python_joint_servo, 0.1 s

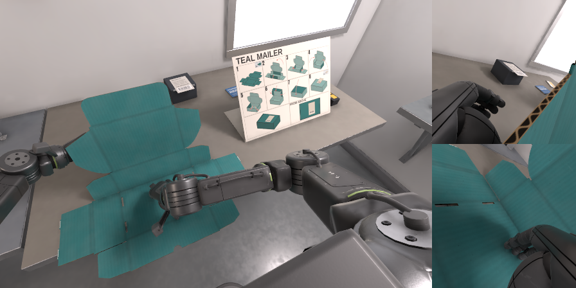R joints 45 30 -80 120 17 -77 61, 410 5 12, 3 1 -100, 90 43 3, 81, tips 12 -12 103, 18 89 104, 2 90 104, -11 91 103, -24 88 86. L joints 51 38 -58 70 128 -43 0, 604 94 117, -25 -89 -38, -97 26 1, 77, tips 13 4 105, 18 -85 105, 3 -85 105, -11 -85 103, -23 -84 88. Torso joints 752. Base. Camera 121 -32 570, 60 -27 -75, -41 -91 0
right.servo_j([0.790, 0.517, -1.391, 2.099, 0.291, -1.351, 1.062])
right.gripper.move(0.081)
right.move_thumb(0.012, -0.012, 0.103)
right.move_index(0.018, 0.089, 0.104)
right.move_middle(0.002, 0.090, 0.104)
right.move_ring(-0.011, 0.091, 0.103)
right.move_little(-0.024, 0.088, 0.086)
left.servo_j([0.898, 0.656, -1.007, 1.214, 2.235, -0.747, -0.004])
left.gripper.move(0.077)
left.move_thumb(0.013, 0.004, 0.105)
left.move_index(0.018, -0.085, 0.105)
left.move_middle(0.003, -0.085, 0.105)
left.move_ring(-0.011, -0.085, 0.103)
left.move_little(-0.023, -0.084, 0.088)
torso.move(0.752)
base.move(0.000, 0.000, 0.000)

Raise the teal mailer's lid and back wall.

right.servo_j([0.780, 0.514, -1.400, 2.068, 0.299, -1.329, 1.055])
right.move_thumb(0.013, -0.011, 0.104)
right.move_middle(0.004, 0.088, 0.107)
right.move_ring(-0.010, 0.091, 0.103)
left.servo_j([0.921, 0.722, -1.035, 1.356, 2.168, -0.796, -0.022])
left.gripper.move(0.081)
left.move_thumb(0.013, 0.007, 0.104)
left.move_middle(0.003, -0.086, 0.105)
left.move_little(-0.023, -0.085, 0.088)
torso.move(0.751)
